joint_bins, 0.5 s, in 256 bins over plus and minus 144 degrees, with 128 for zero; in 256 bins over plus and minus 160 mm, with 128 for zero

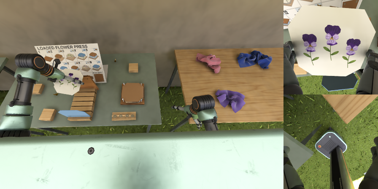R joints -21 14 121 13 -99 139, 300 -284 95, 0 -1 -100, -67 -74 1, 126, tips 0 -98 130, 12 96 133, -12 96 132. L joints 11 41 96 43 -92 83, 513 434 214, 23 -4 -97, -20 -98 0, 126, tips 0 88 138, 12 -86 139, -12 -86 139. Torso joints 862. Base. Camera 115 -1 803, 45 -1 -89, -3 -100 0

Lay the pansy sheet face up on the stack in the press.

128 128 128 128 128 128 255 128 128 128 128 128 128 128 128 128 130 126 128 126 127 128 255 128 128 128 128 128 128 128 128 128 128 128 128 128
